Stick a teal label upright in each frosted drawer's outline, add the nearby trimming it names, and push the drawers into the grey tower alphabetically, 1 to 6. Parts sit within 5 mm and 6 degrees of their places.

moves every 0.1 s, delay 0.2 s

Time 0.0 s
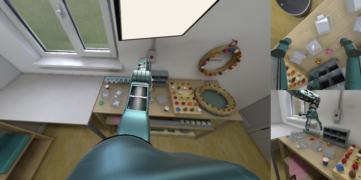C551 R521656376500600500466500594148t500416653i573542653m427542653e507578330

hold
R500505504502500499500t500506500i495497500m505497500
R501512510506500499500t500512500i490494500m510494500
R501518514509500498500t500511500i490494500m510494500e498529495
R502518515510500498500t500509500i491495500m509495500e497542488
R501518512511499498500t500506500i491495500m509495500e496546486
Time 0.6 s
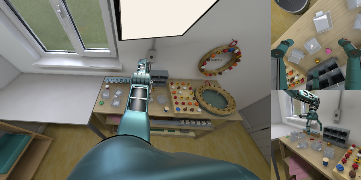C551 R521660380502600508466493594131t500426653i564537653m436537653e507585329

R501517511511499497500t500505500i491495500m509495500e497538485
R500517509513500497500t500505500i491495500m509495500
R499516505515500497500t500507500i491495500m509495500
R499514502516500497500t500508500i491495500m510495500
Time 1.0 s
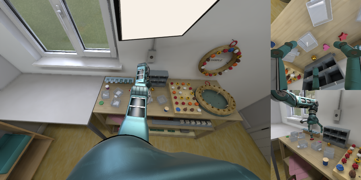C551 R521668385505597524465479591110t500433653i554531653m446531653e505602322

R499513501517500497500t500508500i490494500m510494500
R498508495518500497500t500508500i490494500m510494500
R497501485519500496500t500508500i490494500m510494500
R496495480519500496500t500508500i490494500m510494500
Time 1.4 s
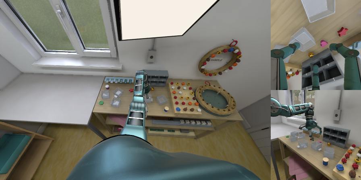C551 R521673386509588547463459584087t500443653i543525653m458525653e503622308

R496490476519500497500t500508500i489494500m511494500
R496485470519500497500t500511500i489494500m511494500
R496481468518500497500t500512500i489493500m511493500
R497481471514500498500t500513500i495497500m505497500
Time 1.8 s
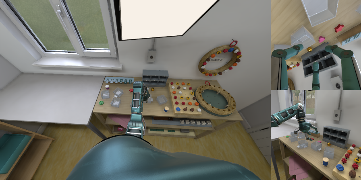C551 R520669376513571569461440570061t500454653i531518653m470518653e500639286

R498483477510500499500t500513499i495497499m505497499
R499488484507500499500t500513499
R499492490504500499500t500507498i488493496m512493496
Rt500501500i499499500m501499500
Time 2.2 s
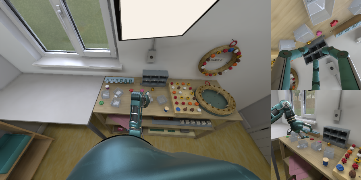C551 R519661366514559580459430559040t500470652i524514652m477513652e499645272

R500499499501500500500t500502500i498499500m502499500
Rt500514495i487493493m513492493
R500500500t500500501i502501501m497501501
Rt500499502 B501500503
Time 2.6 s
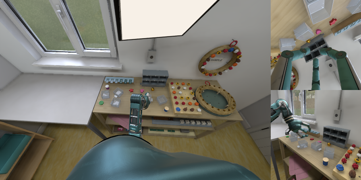C551 R518660364515557581459429558026t500476651i517510651m483510651e498645269

Rt500494503 B506500513
B513500529
R498501502 B520501546
B525501559
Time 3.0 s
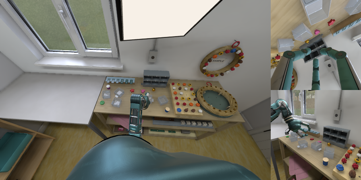C551 R518660365514557581459429557033t500475653i521512652m479512652e498646271

R497501503 B529502566
R498500501 B531502570
B532502571
B530502566
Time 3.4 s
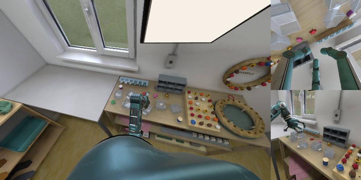C551 R518661364515557581459429558033t500475652i521512652m478513652e498645269

B526501559
B521501548
B515501534
R502499498 B508500517
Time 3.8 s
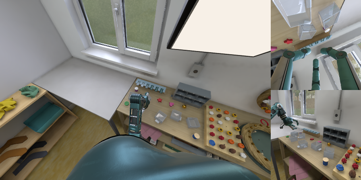C551 R518661364515557581459429558033t500475652i521512652m478513652e500645268

R503499498 B506500499
B512500480
B523499461
R500502503 B532499446
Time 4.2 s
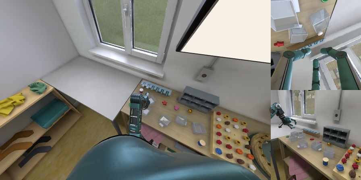C551 R518660365515557581459429558033t500475652i521512652m478513652e498646270

R500503505499501500500 B538498438
B541498436
B538498440
B530499453
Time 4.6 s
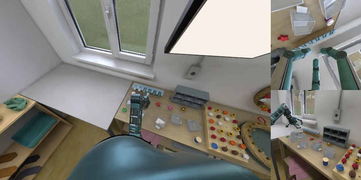C551 R519661364515557580460429558033t500475652i521512652m478513652e499645267

B519499468
R500498497 B508500486
R498498497
hold
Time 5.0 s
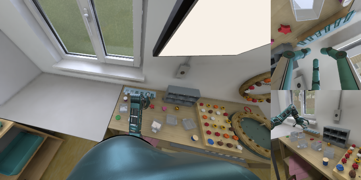C551 R519661364515558580460429558033t500475652i521512652m478513652e499645269

R500499499500499500500
hold
R500501502500500500500
hold
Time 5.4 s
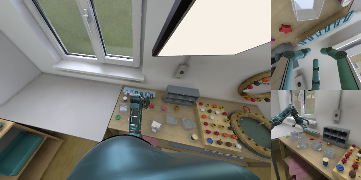C551 R518660365515558580459429558033t500475652i521512652m478513652e498645270

hold
hold
R500502500
R500509501e500509500
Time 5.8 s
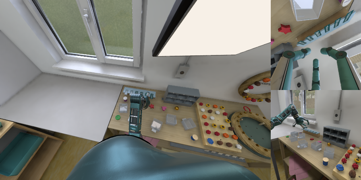C551 R518661365515557581460429558033t500475652i521512652m478513652e498645270

R500517500e500518500
R500523500e500523500
R500522500e500522500
R500519500e500521501
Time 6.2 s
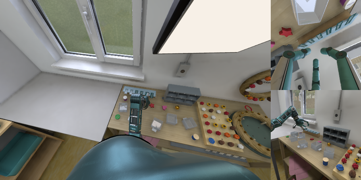C551 R518661364515558580460429558033t500475652i521512652m478513652e498644270

R500512500e500515501
hold
hold
hold
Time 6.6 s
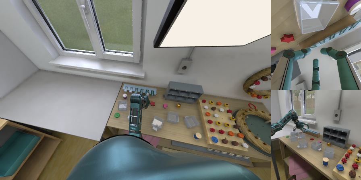C551 R518660365515557581460429558033t500475652i521512652m478513652e498645270

hold
R509501496t500502500i498499500m502499500
R519501492499501499500t500504499i495497498m505497498
R530501488497502498500t500513495i484491492m516491492
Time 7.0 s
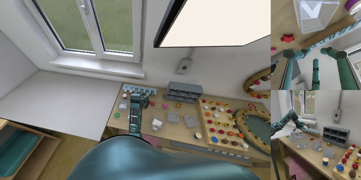C551 R520661364515557580460429558033t500475652i521512652m478512652e499645269

R539501485495504496500t500503499i497498499m503498499
R547502481492506493500t500509496i489494495m511494495
R552502479488509490500t500494503i508505504m492504504
R555502479486510490500
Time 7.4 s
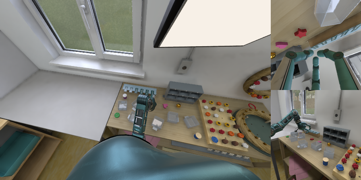C551 R536661358523562575459436565014t500483650i512507649m487507649e502645269

R556502479484510490500i509505504
R556502479483510491500m496502502
R556502479482511493500
R556502479481511494500
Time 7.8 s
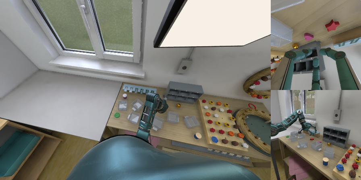C551 R560662348541572556462459582027t500478652i519511652m481511652e508643275

R556502479481510495500
R553502480482509497500
R549502481484508498500
R544502483487506499500
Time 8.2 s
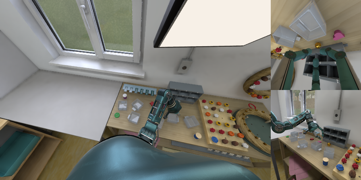C551 R584664338552581528472485595028t500478653i519511652m481511653e518636285

R538502486491504499500
R531503488495503499500
R525505490
R516508493499500500500
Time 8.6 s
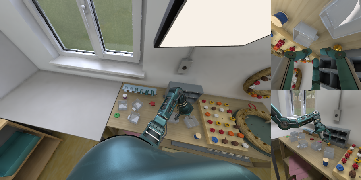C551 R601665332555583512479499598028t500478653i519511652m481511653e528630289

R508510496
R503507499
hold
hold
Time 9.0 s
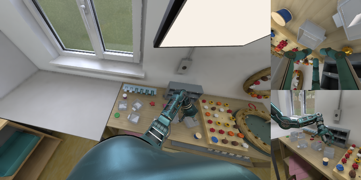C551 R606668330554583511479500598028t500478653i519511652m481511653e530629289

hold
hold
R502507501
R505515501
R507519501
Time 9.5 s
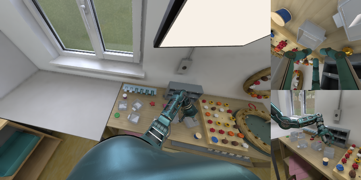C551 R606669330555583512479500598028t500478653i519511652m481511653e530629289

R507519501
R506515501
R504511501
R502506500
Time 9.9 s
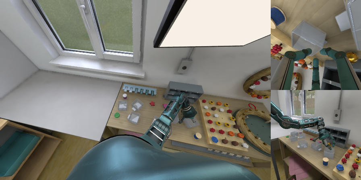C551 R609677330554583511479500598028t500478653i519511652m481511653e532628290

hold
R500500500
hold
Rt500503500i498499500m503499500
Rt500505500i496498500m504497500
Rt500505500
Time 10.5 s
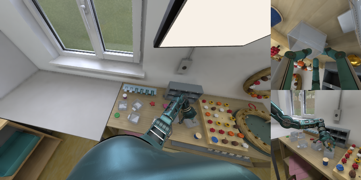C551 R610679330555583512479500598028t500478653i519511652m481511653e533627290

Rt500505500i496498500m505497500
Rt500505500i496498500m505497500
Rt500505500i496498500m505497500
Rt500505500i496498500m505497500
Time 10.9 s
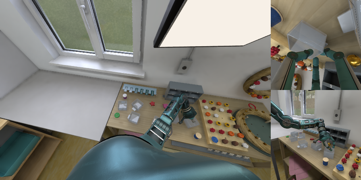C551 R610679330555583512479500598017t500484653i515509652m485508653e533627290

Rt500505500i496498500m505497500
Rt500505500i496498500m505497500
Rt500500499i496498500m506497499
Rt500503498i498499499m503498498
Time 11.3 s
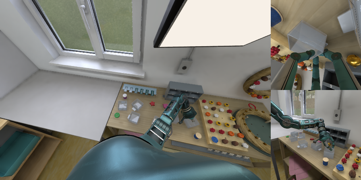C551 R610679330555583512479500598008t500488653i511507652m490506653e533627290

Rt500510495i490494494m512493492
Rt500518491i483490488m519489486
Rt500522488i479487484m523486482
R500498500i480488485
R499491499i481489486m521487484
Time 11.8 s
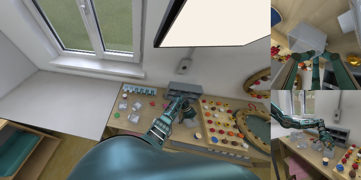C551 R610679330555583512479500598000t500490653i507504651m493504652e533627290

R497482497500498500500t500520488i482489486m521487484
R491477491500491500500i482489486m521487484
R484476483500484500500
R478480477500475500500i482488486m520487484
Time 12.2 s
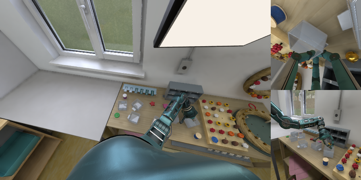C551 R609674330554583513476500597000t500490653i507504651m494504652e532628289

R475486475500468500500i482488487m520487485
R473491474500464500500i482488487m520486485
R474492476500464500500i483488487m520486485
R475495476500464500500i483488487m520486485
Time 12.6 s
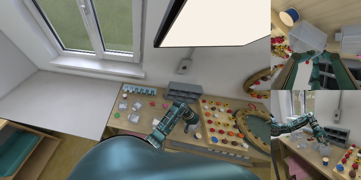C551 R598666319542584536436500576000t500490653i507504651m494504652e519643269

R476497475499464500500i483488486m520486484
R476501475499466500500i483488486m520486484
R477505478500469500500i483487486m519486484
R478509484500473499500i483487487m519486485
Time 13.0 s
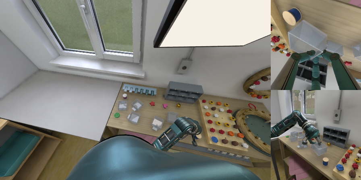C551 R588665310521584550408500540000t500490653i507504651m494504652e512647257

R479511489501476499500i483487487m519485485
R481515492502484500500i483487487m519485485
R485517493502491500500i484487487m519485485
R493516495501496500500t500521487i484487487m519485484
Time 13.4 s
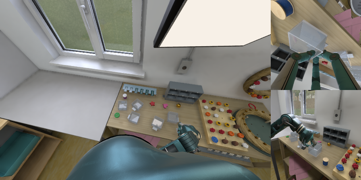C551 R577670304501583556400500501000t500490653i507504651m494503652e503648249

R500513498i484487487m519485484
R502508499i484486487m518485485
Ri484486487m518484485
Ri484486487m518484485
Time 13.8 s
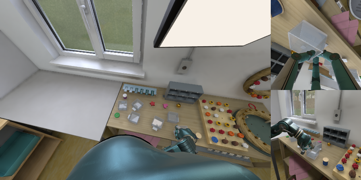C551 R576675302499582557400500498000t500490653i507504651m494504652e500649247

Ri484486487m518484485
Ri484486487m518484485
R502502501499500499500i485486487m518484485
R505505502499501498500i485486487m518484485
R507506502499501497500i485486487m518484485
R507506501499501497500i485486488m517484485
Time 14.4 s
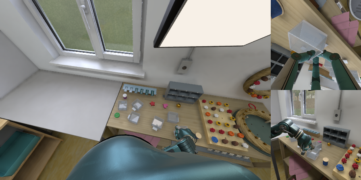C551 R577677303500583556400502498000t500490653i507504651m494504652e500649248

R506504500t500522487i485486488m517484485
R505502500i485486488m517484485
R503501500i485486488m517484485
Ri485486487m517484485
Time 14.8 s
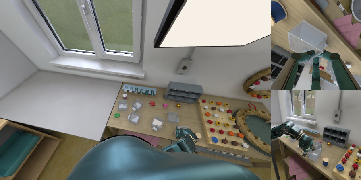C551 R579679303503583555400504499000t500490653i507504651m494504652e501649248

Ri486486488m517483486
Ri486486488m517483485
Rt500517490i489490491m514489489
Rt500506497i496496497m505495497
Rt500499500i501500500m499500500
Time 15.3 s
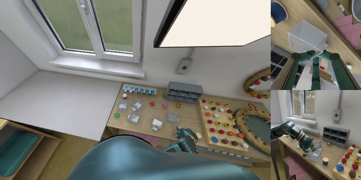C551 R580679303503583555400504499000t500490653i507504651m494504652e501649248

Rt500499500
Rt500499500i501501500m499501500
Rt500499499i502501499m498501499
Rt500497499i503502499m497502499
Rt500497499i504502500m496502500
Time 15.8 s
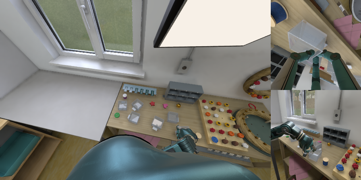C551 R580679303503583555400504499005t500487653i509505651m492505652e501649248

Ri502501500m498501500
Rt500499500i501501501m497502500
R500499500t500501500m498501500
R500494498t500501500i501501501
R499488496i501501501m499501501
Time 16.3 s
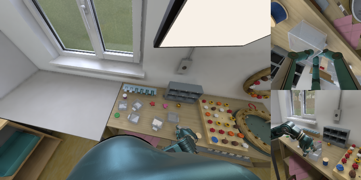C551 R580679303503583555400504499012t500484652i512507651m488507652e501649248

R497483495
R494481496
R482483505499498499500
R469487516497496499500
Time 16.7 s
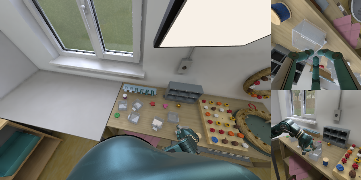C551 R579674302503583555400504499014t500485652i513507652m487508652e501649248

R459491525493492498500
R454494531488489496500
R451496533486486495500
R451496534485484495500
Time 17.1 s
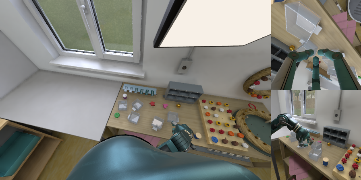C551 R565668309502587549401507491014t500485652i513507652m487508653e497649247

R451496534484483495500
R450496534483483495500
R450497534483483495500
R450496535484483495500
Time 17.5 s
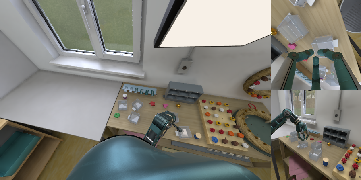C551 R544667322501596527406510467014t500485652i513507652m487508653e500648254

R450496534484483495500
R450496533484484495500
R453497531486485495500
R457497528488487496500
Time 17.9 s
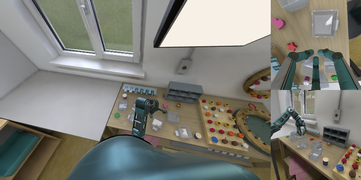C551 R523665336506600504418507443014t500485652i513507652m487508653e498645271

R463498524491490497500
R467498522494493499500
R473501518497496500500
R479503514499498500500
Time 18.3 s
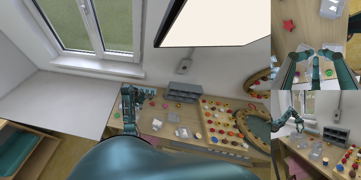C551 R505664346513598488430501429014t500485652i513507652m487508653e492639285

R486507509
R492509505
hold
R500502500
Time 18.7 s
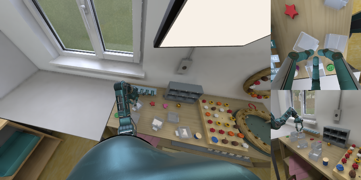C551 R497666352514598487432500427014t500485652i513507652m487508653e489638288

hold
hold
R501508499500501500500
R502517498
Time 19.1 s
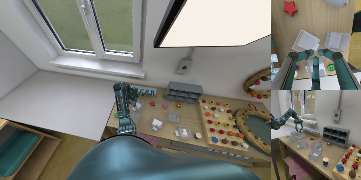C551 R497667352514598487432500427014t500485652i513507652m487508653e489638288

R503521497
R502520498
R501517498
R501513499
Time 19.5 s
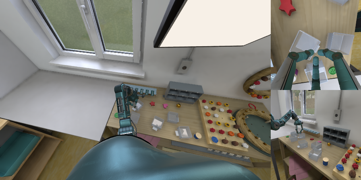C551 R498674351514598487431500428014t500485652i513507652m487508653e489639285

R501507500
hold
hold
Rt500502500i498499500m502499500
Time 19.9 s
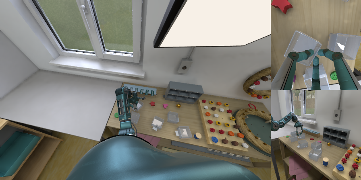C551 R498679351514598487431500428014t500485652i513507652m487508653e490640283

Rt500505500i496498500m504497500
hold
Rt500505500i496498500m505497500
Rt500499500i500500501m505497500
Rt500499500m505497500
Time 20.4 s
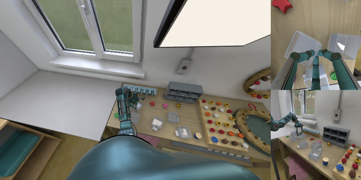C551 R498678351514598487431500428007t500489653i510506653m490506653e490640283

Rt500503499i498499499m503498498
Rt500511495i489494493m511494492
Rt500518491i480489487m519489486
Rt500521488i477487483m524486481
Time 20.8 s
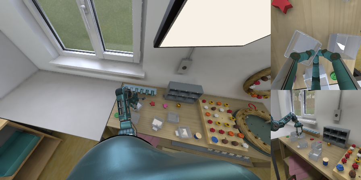C551 R498678351514598487431500428003t500489653i509505652m492504653e490640283

R500498500i479488485m522487483
R502490500
R505481500500501500500
R515473499503505503500
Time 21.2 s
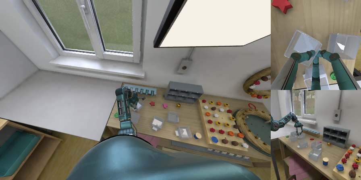C551 R498678351514598487431500428000t500490652i506504651m494503652e490640283

R526468497507510506500
R533468495511517510500
R534471495515524514500
R532476496517527516500
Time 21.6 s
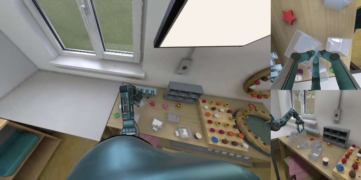C551 R508665350504600495421500438000t500490652i506504651m494503652e495640285

R527480496517528516500
R523483496517528516500
R521486496517528516500
R522488496516529516500
